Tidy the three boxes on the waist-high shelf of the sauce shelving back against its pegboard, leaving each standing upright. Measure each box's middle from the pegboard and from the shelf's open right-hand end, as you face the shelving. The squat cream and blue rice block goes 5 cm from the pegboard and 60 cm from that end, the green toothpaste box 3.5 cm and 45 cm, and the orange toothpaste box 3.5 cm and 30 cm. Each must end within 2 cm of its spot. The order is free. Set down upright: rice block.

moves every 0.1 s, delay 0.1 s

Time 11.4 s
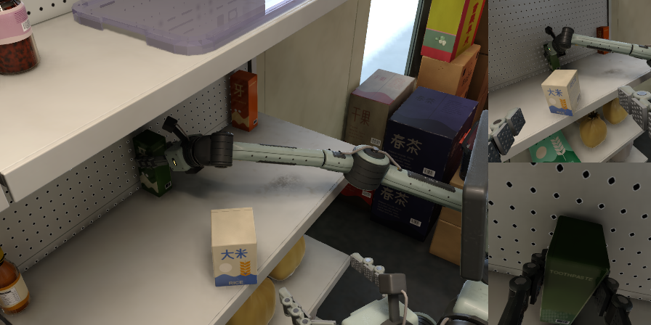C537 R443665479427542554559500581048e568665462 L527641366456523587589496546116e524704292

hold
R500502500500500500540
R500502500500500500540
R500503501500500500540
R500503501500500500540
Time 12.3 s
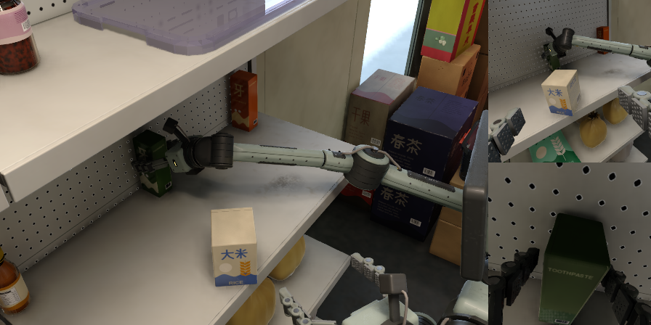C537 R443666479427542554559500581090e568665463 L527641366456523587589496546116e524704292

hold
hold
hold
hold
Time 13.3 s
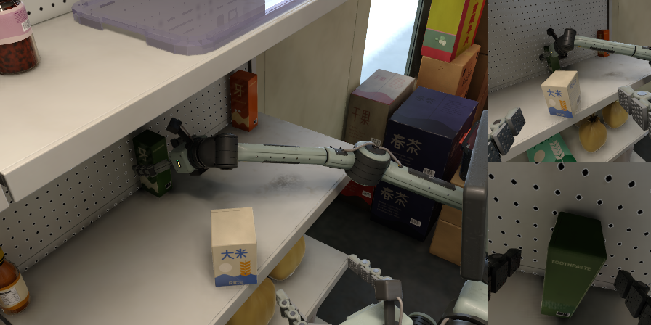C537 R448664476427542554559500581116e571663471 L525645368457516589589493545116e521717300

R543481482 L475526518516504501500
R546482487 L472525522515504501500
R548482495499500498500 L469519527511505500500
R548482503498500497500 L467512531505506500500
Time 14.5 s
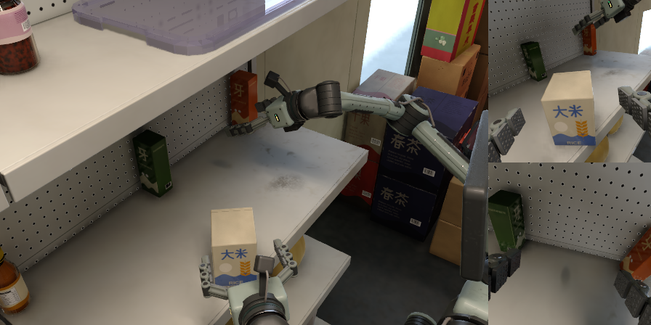C537 R500647491427548549556500583116e603658507 L497656393482523596598493520116e515725316

R522498547499499497500 L496500501484505501500
R521499548498499497500 L496500501485505501500
R519499549 L497501500485505500500
R517499548499500498500 L498502499487504500500
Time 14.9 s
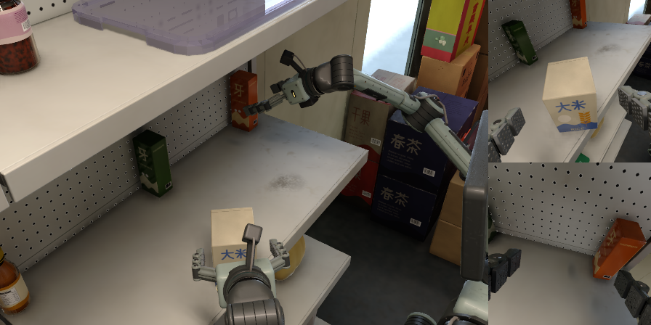C537 R511646515429553547555500583116e619663517 L495656394491549587599499511116e511702308

R517499545499499498500 L499501499491503500500
R515499540499499498500 L499501499494502500500e498489500
R510501529
R506500517
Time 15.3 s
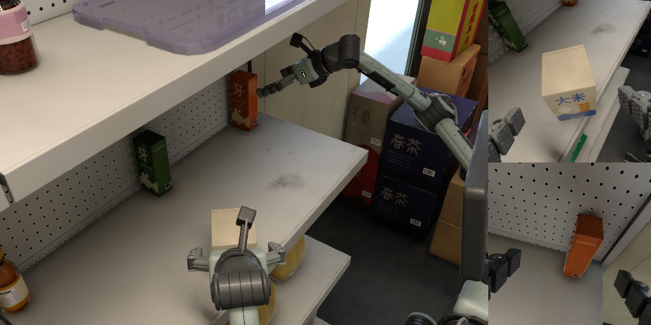C537 R517646532430555545554500584116e625665520 L495657394494560580600500507116e510697310

R503500508
hold
hold
hold
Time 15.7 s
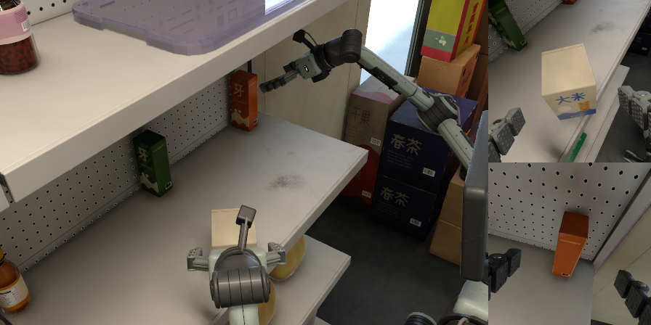C537 R519646537430555545554500584116e627666521 L495657394494560580600500507116e510697309

L499504506
L499510513
L498516521
L498519525
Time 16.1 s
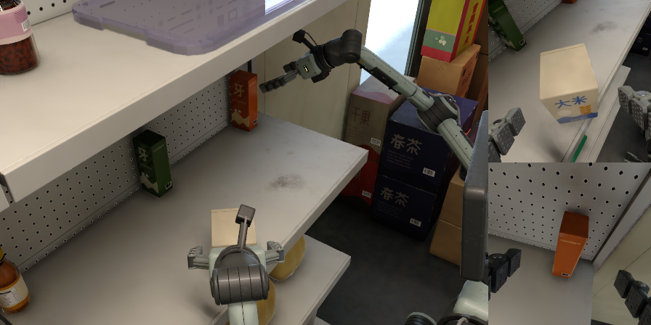C537 R519646537430555545554500584116e627666521 L494660398494560580600500507116e509698310

L498521528
L498521527
L498518524
L499516521
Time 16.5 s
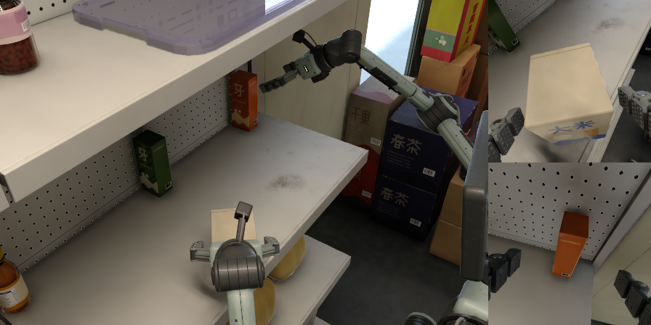C537 R519646537430555545554500584116e627666521 L493669410494560580600500507116e508702314

L499511515
L499507509
hold
hold
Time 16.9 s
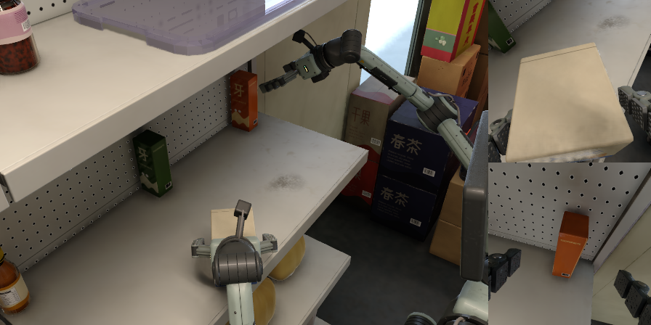C537 R519646537430555545554500584116e627666521 L493674415494560580600500507116e507705317

hold
L500500500500500500460
L500500500500500500460
L500500500500500500460
hold
L500500500500500500460
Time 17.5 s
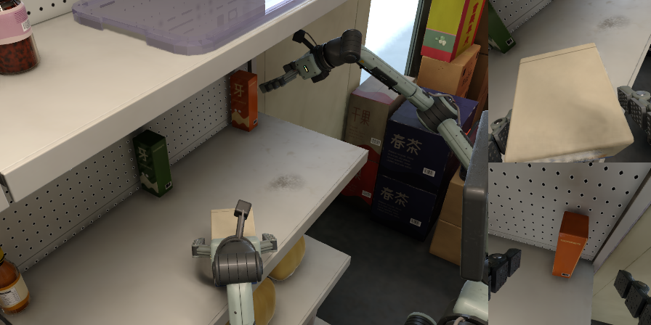C537 R519646537430555545554500584116e627666521 L493673415494560580600500507112e507705317

L500500500500500500460
L500500500500500500460
L500500500500500500490
L499498501500500500490
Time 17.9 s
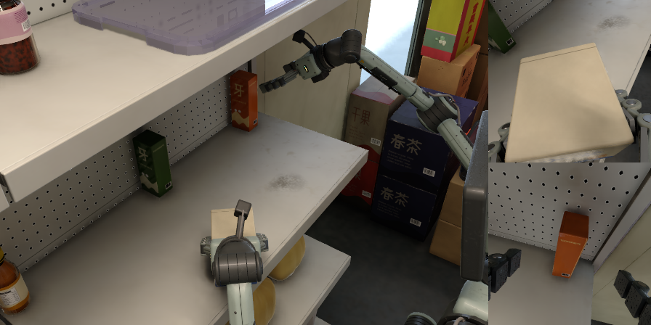C537 R519646537430555545554500584116e627666521 L493673415494560580600500507085e507705317

L495494503500500500490
L486490507500498500500
R500499500499500500500 L475487511501494500500
L468486513501490500500
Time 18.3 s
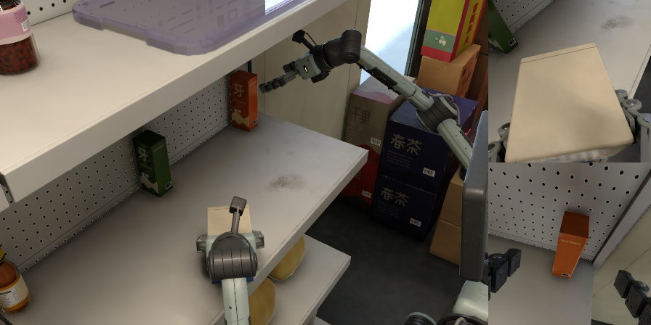C537 R519646537430555545554500584116e627666521 L490672417494561579600500508085e505704320

L464490514501485501500
L463493515501481501500
L463495515501481501500
L463495515501481501500
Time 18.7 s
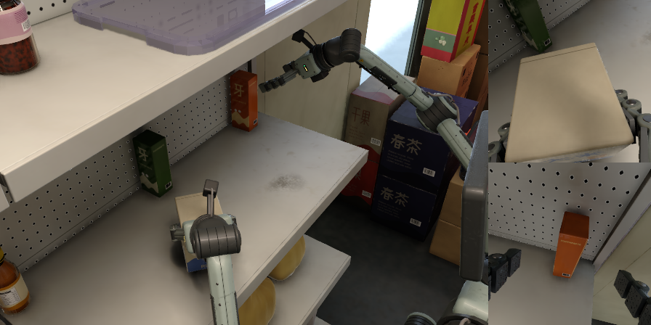C537 R519646537430556545554500584116e626666521 L472669425474561575595500532085e501699330

L464496515501481500500
R501500500 L464496515501481500500
L463496515501481501500
L463496515501481501500
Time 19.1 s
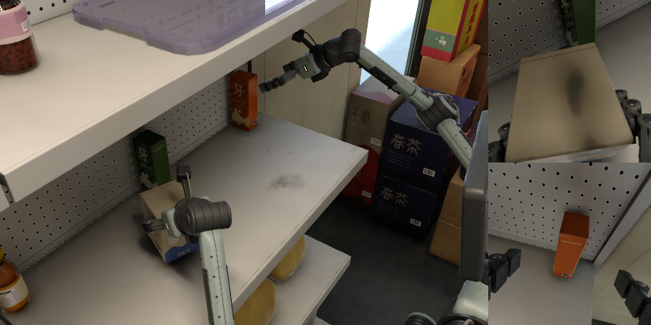C537 R519646537430556545554500584116e626666521 L458669431457561566584499555085e499696337

L464496515501481501500
L463496516501483501500
L462495517501487502500
L463495516501491502500
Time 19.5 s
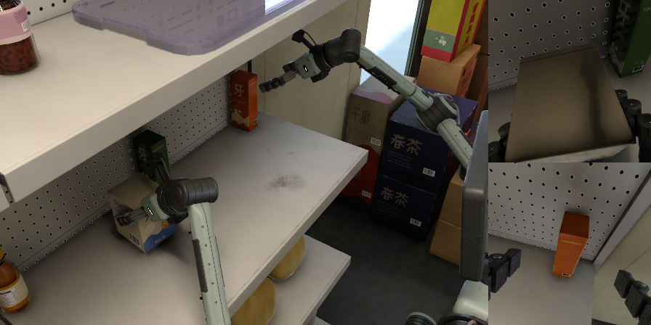C537 R519646537430556545554500584116e627666521 L441670439440561552565500576085e498692350

L468495515
L476495512
L485494508
L493494504
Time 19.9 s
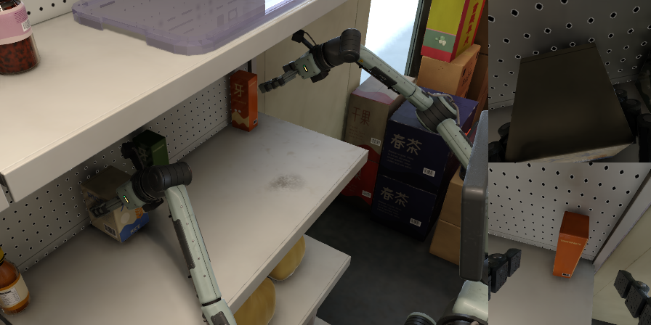C537 R519646537430556545554500584116e627666521 L426670446436561547559500581085e498687360

hold
L502495500
L502496500
hold
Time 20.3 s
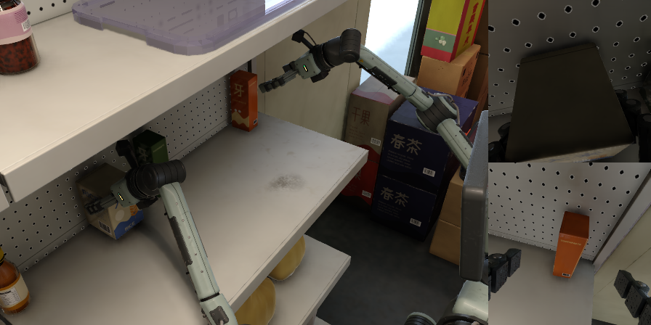C537 R519646537430556545554500584116e627666521 L424669447436560547559500581085e498686362

hold
hold
L502495499
hold
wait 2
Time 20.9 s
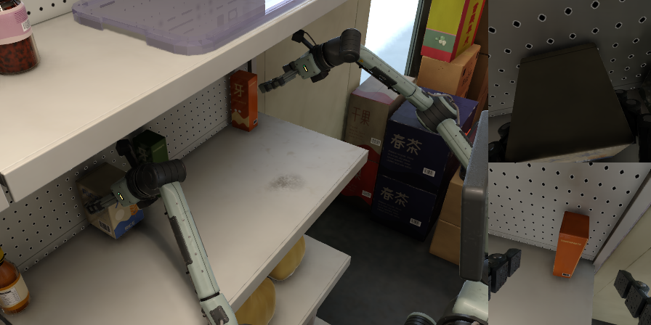C537 R519646537430556545554500584116e627666521 L424669447436560547559500581085e498686362

L501503500
L502508500
L501509499e500509499
L501505499
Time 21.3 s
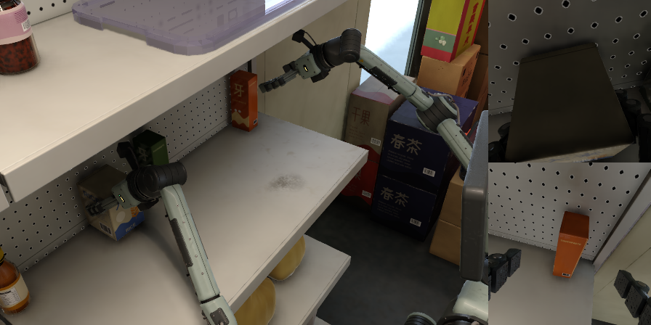C537 R519646537430556545554500584116e627666521 L424672447435560547559500581085e498689361

L502501500
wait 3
L501499499500500500531
L501500499
hold
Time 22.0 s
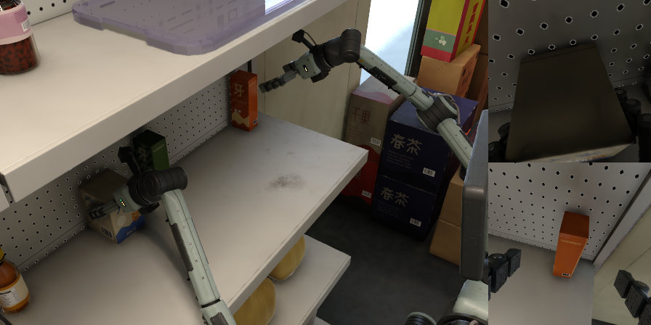C537 R519646537430556545554500584116e627666521 L424673447436560547559500581085e498690361

hold
hold
hold
hold
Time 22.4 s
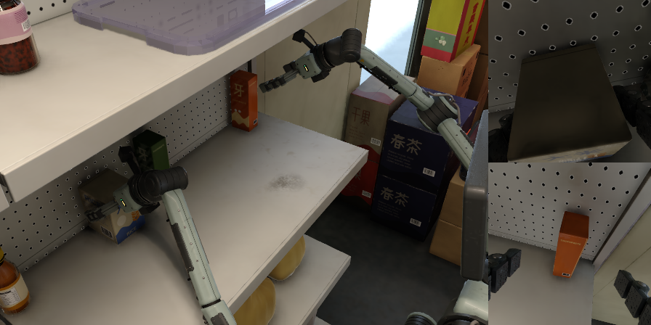C537 R519646537430556545554500584116e627666521 L424673447435560547559500581110e498690361

hold
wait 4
L499501500
L499502500
hold
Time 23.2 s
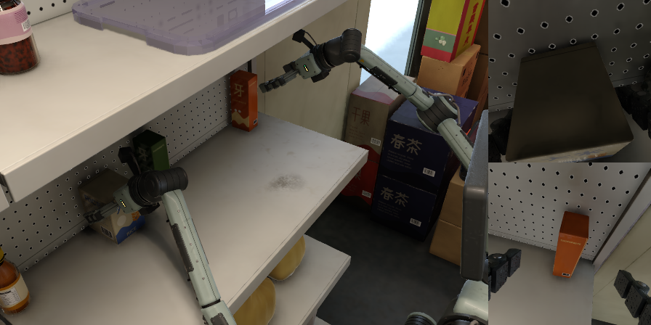C537 R519646537430556545554500584116e627666521 L424674447435560547559500581116e498690361

hold
hold
R494505504 L507497496
R488510508 L515493489
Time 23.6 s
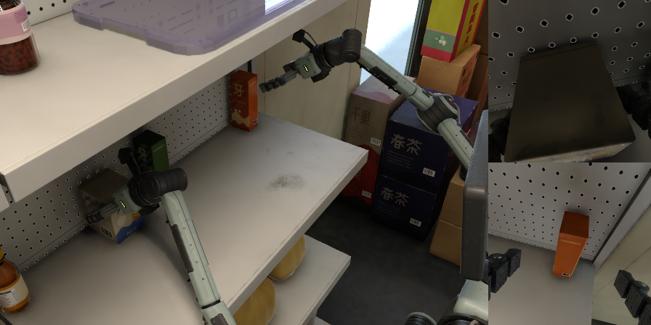C537 R519646537430556545554500584116e627666521 L424674447436560547559500581116e498690361

R481516512 L525488481
R476519515 L534484476
R473522517 L538482472
R473521517 L538483472
